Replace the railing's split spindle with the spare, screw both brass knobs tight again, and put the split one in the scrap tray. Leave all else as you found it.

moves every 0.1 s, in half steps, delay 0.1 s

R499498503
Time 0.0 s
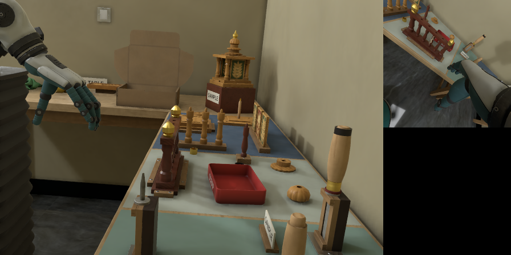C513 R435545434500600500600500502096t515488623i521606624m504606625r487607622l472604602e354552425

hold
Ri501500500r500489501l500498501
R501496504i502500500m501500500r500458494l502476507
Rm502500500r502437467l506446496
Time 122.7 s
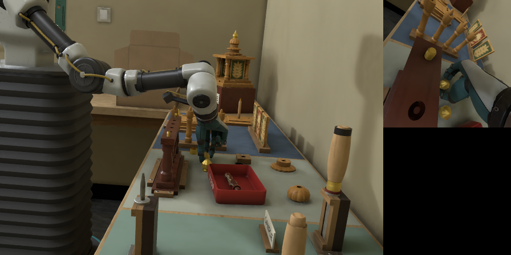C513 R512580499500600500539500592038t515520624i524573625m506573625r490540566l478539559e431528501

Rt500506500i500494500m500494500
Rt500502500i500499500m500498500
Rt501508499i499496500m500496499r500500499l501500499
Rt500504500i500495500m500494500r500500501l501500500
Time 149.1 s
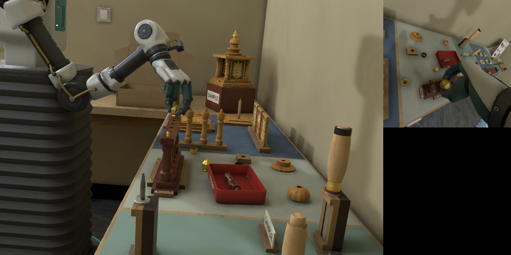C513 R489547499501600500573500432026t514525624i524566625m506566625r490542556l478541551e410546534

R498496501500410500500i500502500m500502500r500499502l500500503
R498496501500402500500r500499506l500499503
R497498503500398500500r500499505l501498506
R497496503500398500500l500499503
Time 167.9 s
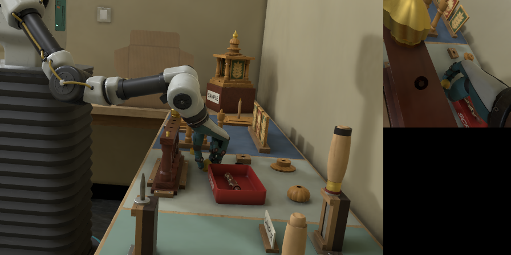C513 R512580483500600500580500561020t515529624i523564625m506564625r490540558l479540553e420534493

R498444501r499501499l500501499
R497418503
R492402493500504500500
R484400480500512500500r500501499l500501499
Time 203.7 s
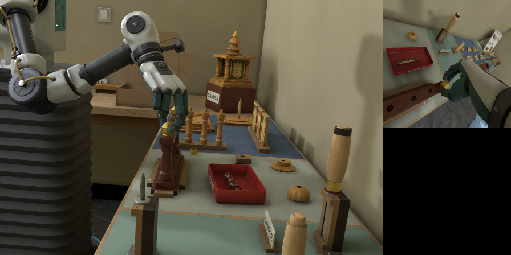C513 R487545446500600500565500424023t516527624i523564625m506567626r490543556l478542551e402537477

R483426504500498500500t500488500i500514500m500512499r500498506l501498505
R470420504t499491500i500510500r500499505l500499504
R457430504500496500500l501498504
R451444506500496500500r500500502l501498503
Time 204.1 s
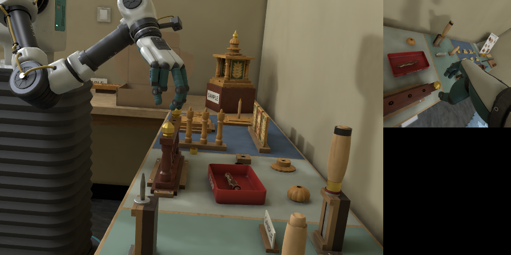C513 R484532446500600500566500425048t516515624i523578625m506579625r490541561l478540555e404532472

R457462504r500500502l501499503
R471472503500498500500r500500502
R487484503r500500502
Ri500501500r500500502l500500501
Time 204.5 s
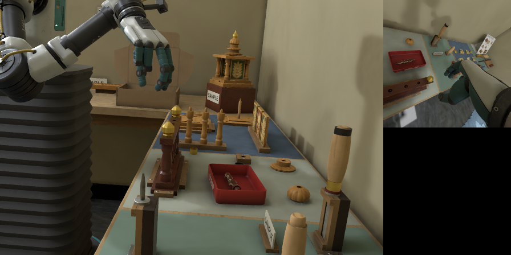C513 R476523447501600500567499426050t515514624i523578625m506580625r490541563l479539558e397526462

hold
Rr500499501
hold
Rr500499501
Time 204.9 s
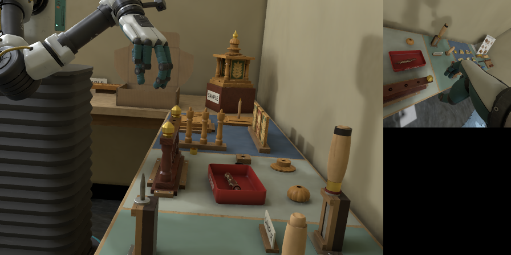C513 R476523447500600500567500426051t515514624i523579625m506580625r490541565l478539559e396525461

hold
hold
hold
hold
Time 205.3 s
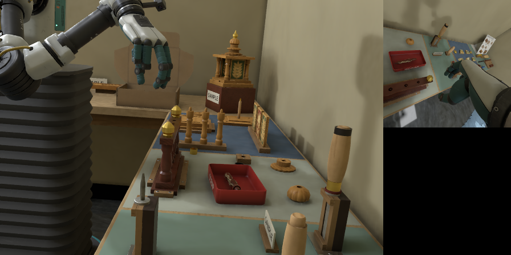C513 R476523447500600500568500426051t515514624i523579625m506580625r490540566l478539559e396525461

hold
hold
hold
hold
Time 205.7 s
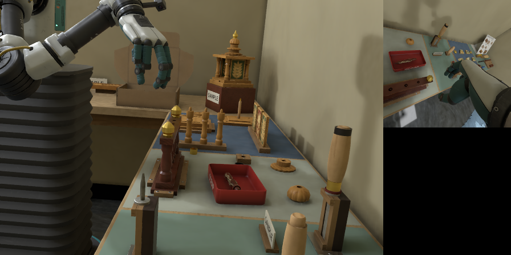C513 R476523447500600500567500426051t515514624i523579625m506580625r490540566l478539559e396525461

done
